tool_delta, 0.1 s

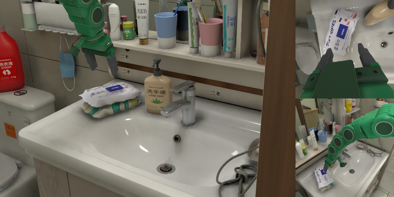R -167 445 1294, 14 94 33, 87 5 -50, 75. Camera 1416, -2 40 92, 100 4 0

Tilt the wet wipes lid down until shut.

R483501472500498500519
